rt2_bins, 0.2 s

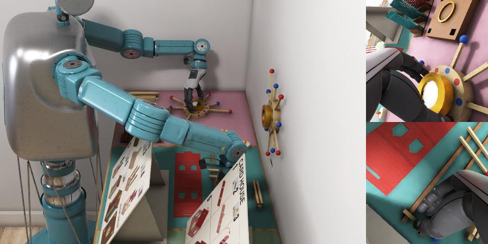R 446 -506 25, -14 -50 -85, 26 81 -52, 15, tips 15 34 124, 21 60 126, 3 67 128. L 568 102 40, 18 -19 -97, 72 69 0, 75, tips 15 -2 125, 21 -92 125, 4 -91 125. Base. Camera -51 -1600 1067, 27 81 -52, 95 -31 1

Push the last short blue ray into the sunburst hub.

0 128 128 128 128 128 128 211 128 128 128 128 128 128 128 125 127 128 128 128 128 128 128 56 128 128 128 128 128 128 128 128 128 128 128 128
